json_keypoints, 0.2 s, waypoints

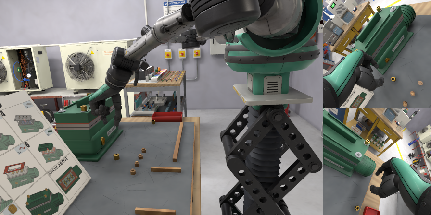R 505 -100 218, 0 -1 -100, 100 -5 0, 19, tips 15 23 124, 15 71 125, 6 44 74, -10 40 66, -22 39 59. L 491 193 145, -1 0 -100, -92 40 1, 18, tips 15 -23 124, 15 -70 125, 7 -43 74, -10 -40 66, -21 -39 59. Base. Camera 213 852 374, 16 -95 -27, -99 -15 -6
{"right": {"points": [505.3, -99.3, 338.2, 485.5, -99.0, 218.3, 524.8, -101.1, 218.2], "thumb": [14.6, 23.1, 124.3], "index": [15.1, 71.2, 125.2], "middle": [6.0, 43.6, 73.9], "ring": [-9.8, 40.1, 65.7], "little": [-21.6, 38.9, 59.3]}, "left": {"points": [491.6, 193.2, 265.4, 473.4, 201.0, 145.5, 508.5, 185.6, 145.3], "thumb": [15.3, -23.3, 124.0], "index": [15.0, -70.2, 125.0], "middle": [6.7, -43.2, 73.7], "ring": [-9.7, -40.4, 65.7], "little": [-21.4, -38.9, 59.3]}, "base": [0.0, 0.0, 0.000]}

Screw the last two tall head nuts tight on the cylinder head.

{"right": {"points": [464.4, -122.2, 305.9, 443.5, -124.1, 186.1, 483.0, -122.1, 185.7], "thumb": [14.4, 22.6, 123.9], "index": [14.8, 70.9, 125.4], "middle": [6.1, 43.2, 74.4], "ring": [-9.9, 40.7, 66.2], "little": [-20.8, 39.5, 59.5]}, "left": {"points": [487.8, 194.2, 215.1, 469.0, 200.4, 95.2, 505.3, 188.2, 95.0], "thumb": [15.1, -23.4, 124.0], "index": [14.9, -70.0, 124.9], "middle": [6.6, -43.6, 73.5], "ring": [-9.8, -40.4, 65.9], "little": [-21.2, -38.9, 59.3]}}
